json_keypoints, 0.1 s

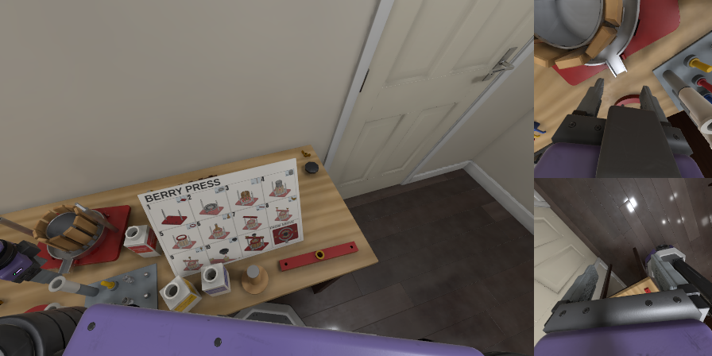R 452 -669 353, 0 0 -100, -100 6 0, 94. L 201 628 91, 0 0 -100, -44 -90 0, 66. Base. Head 6 54. Camera 125 7 722, 58 6 -81, 10 -100 0
{"right": {"points": [452.5, -669.9, 472.9, 509.0, -672.7, 352.7, 395.2, -666.2, 353.1]}, "left": {"points": [201.2, 628.4, 211.2, 182.4, 589.9, 91.2, 219.8, 667.0, 91.2]}, "base": [0.0, 0.0, 0.000], "head": [0.098, 0.948]}

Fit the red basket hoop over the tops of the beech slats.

{"right": {"points": [450.3, -670.2, 473.5, 507.1, -673.0, 353.4, 393.3, -666.5, 353.6]}, "left": {"points": [199.6, 628.3, 211.8, 181.0, 589.7, 91.7, 218.4, 666.9, 91.8]}, "base": [-24.9, -0.1, 0.004]}
